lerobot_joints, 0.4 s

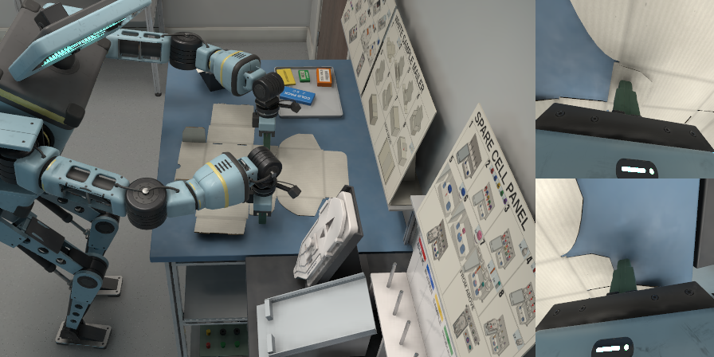R joints 113 20 -80 56 79 -91 34, 662 -190 12, 1 -1 -100, 1 -100 1, 0. L joints 112 12 -78 52 82 -87 39, 662 97 18, 1 -13 -99, 1 -99 13, 0. Torso joints 350. Base. Camera 680 -1309 1318, -1 70 -72, 100 4 3
{"right_j1.pos": 112.5, "right_j2.pos": 20.1, "right_j3.pos": -80.3, "right_j4.pos": 55.8, "right_j5.pos": 79.1, "right_j6.pos": -91.2, "right_j7.pos": 34.5, "right_grip.pos": 0, "left_j1.pos": 112.1, "left_j2.pos": 12.0, "left_j3.pos": -77.9, "left_j4.pos": 51.8, "left_j5.pos": 82.2, "left_j6.pos": -87.3, "left_j7.pos": 39.0, "left_grip.pos": 0, "t1.pos": 350.3, "forward.pos": 0.0, "left.pos": 0.0, "turn_left.pos": 0.0}

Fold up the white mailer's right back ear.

{"right_j1.pos": 112.4, "right_j2.pos": 16.6, "right_j3.pos": -80.2, "right_j4.pos": 53.2, "right_j5.pos": 78.6, "right_j6.pos": -91.2, "right_j7.pos": 35.5, "right_grip.pos": 0, "left_j1.pos": 111.5, "left_j2.pos": 11.6, "left_j3.pos": -78.3, "left_j4.pos": 50.8, "left_j5.pos": 82.0, "left_j6.pos": -87.0, "left_j7.pos": 38.5, "left_grip.pos": 0, "t1.pos": 349.6, "forward.pos": 0.0, "left.pos": -0.2, "turn_left.pos": 0.0}
